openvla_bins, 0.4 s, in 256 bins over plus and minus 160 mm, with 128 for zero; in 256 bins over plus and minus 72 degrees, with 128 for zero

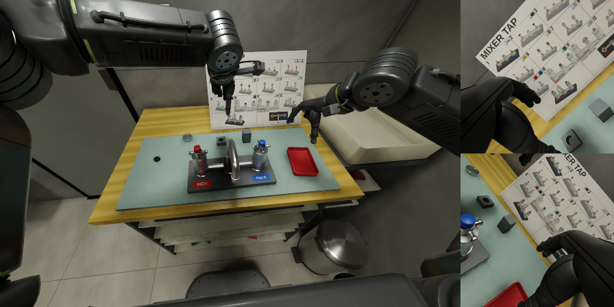R 205 -69 442, 0 67 74, -38 -69 62, 81, tips 13 -11 103, 20 89 104, 5 90 105, -8 34 56, -18 33 50. L -8 -153 473, 0 67 74, 4 74 -67, 69, tips 13 2 105, 20 -77 105, 5 -81 105, -8 -34 56, -18 -33 50. Base. Head -6 48. Camera 445, 0 -67 -74

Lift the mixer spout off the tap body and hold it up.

128 128 128 128 128 128 255 128 128 128 128 128 128 128 128 128 128 128 128 128 128 128 130 144 111 128 147 148 116 128 115 128 128 133 128 128 140 128 128 128 128 128 128 128 128 128 128 128 128
